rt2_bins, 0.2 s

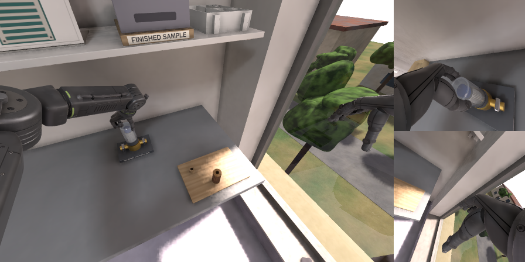R 372 -381 1163, 0 0 -100, 100 0 0, 81, tips 13 -10 103, 18 89 104, 3 90 105, -11 90 102, -24 88 86. L 642 272 964, 0 0 -100, -34 -94 0, 47, tips 13 -10 105, 20 -69 105, 5 -69 105, -8 -34 54, -18 -33 49. Base. Camera 135 -6 1412, 72 -4 -69, -6 -100 0

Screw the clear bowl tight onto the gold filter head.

0 128 128 128 128 128 128 0 128 128 128 128 128 128 128 128 128 128 128 128 128 128 128 128 128 128 128 128 92 157 128 125 127 128 130 128 128 130 127 128 128 127 128 128 127 128 128 128
